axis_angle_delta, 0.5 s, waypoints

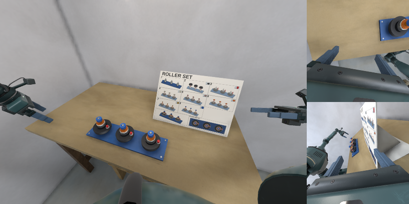R 354 -519 190, 39 91 -14, 76 -41 -51, 93. L 537 438 147, 23 -25 -94, -74 -68 0, 110. Base. Camera 115 -13 489, 78 -12 -61, -16 -99 0

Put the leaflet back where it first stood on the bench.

right position: -1.2 0.2 0.2; rotation: 0.23 -0.04 0.97 0.3; gripper: 11.0
left position: 0.0 0.0 0.0
base: 0.0 0.0 0.0
